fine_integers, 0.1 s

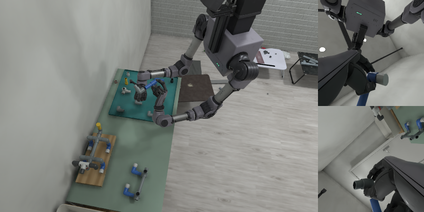R 566 13 440, -1 44 90, 51 77 -37, 27, tips 15 23 124, 22 64 125, 5 66 125, -12 43 56, -28 40 51. L 456 -12 448, 30 -82 49, 77 -10 -63, 26, tips 10 -27 123, 22 -65 126, 5 -71 127, -12 -43 55, -28 -41 51. Base. Camera 766 787 1428, -23 -53 -82, -93 36 3
56593,1266,43958,-4427,-1317,-5245,2721,1499,2321,12417,2202,6439,12510,500,6644,12528,-1176,4271,5571,-2776,4018,5064,45554,-1213,44844,2595,12140,-18074,2595,999,-2681,12290,2204,-6486,12572,500,-7068,12687,-1179,-4299,5549,-2787,-4076,5108,0,0,0

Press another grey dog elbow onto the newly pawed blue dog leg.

56579,1271,43943,-4445,-1345,-5270,1247,1700,4194,11920,2103,5563,12236,500,5655,12141,-1154,4189,5629,-2754,4025,5057,45543,-1240,44848,2599,12156,-18071,1104,1291,-4521,11731,2198,-5665,12354,500,-5899,12284,-1157,-4219,5615,-2788,-4073,5114,-6,-16,0
